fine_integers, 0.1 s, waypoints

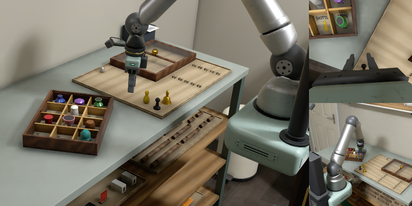R 508 163 91, 1 1 -100, 50 -86 0, 38. Camera -344 1392 834, 46 -75 -47, -83 -56 8
50798,16342,9089,-30276,-8168,-192,3766

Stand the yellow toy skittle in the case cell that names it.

48771,11041,8537,-30288,-8171,1,3766
